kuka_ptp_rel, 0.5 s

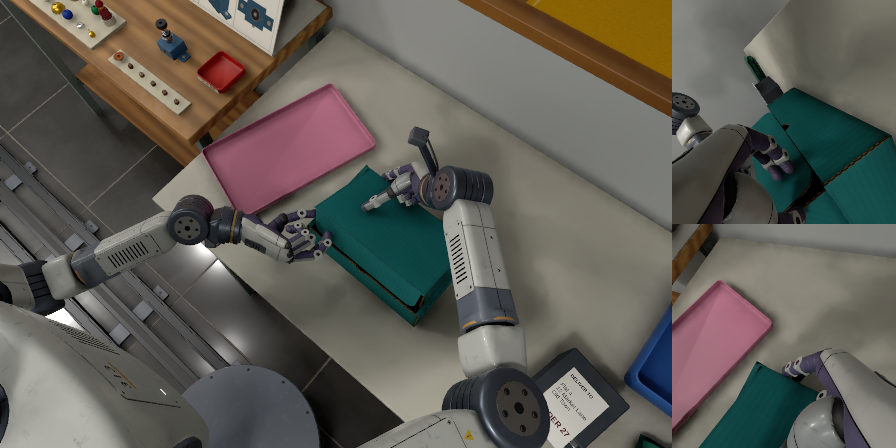R joints 59 32 -70 73 90 -58 46, 599 -68 901, -45 62 -64, 86 10 -51, 96, tips 18 -11 124, 24 104 125, 7 105 125, -10 40 66, -22 39 60. L joints 0 21 -31 114 62 -37 -134, 474 -11 915, 89 -40 -20, 43 89 16, 35, tips 15 -23 124, 24 -72 125, 7 -72 125, -10 -40 66, -21 -39 59. Torso joints 753. Base. Camera 224 -277 1760, 29 26 -92, 56 -83 -6

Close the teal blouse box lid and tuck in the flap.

R: PTP_REL {A1 -0.17, A2 1.00, A3 -0.84, A4 2.92, A5 -3.56, A6 1.99, A7 1.81}
R: SET_thumb({thumb_x -2.3, thumb_y 0.4, thumb_z 0.0})
L: PTP_REL {A1 -0.50, A2 0.19, A3 -0.11, A4 0.34, A5 -0.16, A6 0.28, A7 -0.05}
L: GRIP(23.4)
L: SET_thumb({thumb_x 0.7, thumb_y -9.2, thumb_z -1.4})
L: SET_index({index_x 0.2, index_y 2.3, index_z -0.3})
L: SET_middle({middle_x 0.2, middle_y 2.6, middle_z -1.5})
L: SET_ring({ring_x 0.0, ring_y -0.1, ring_z -3.0})
L: SET_little({little_x 0.1, little_y 0.0, little_z -2.4})
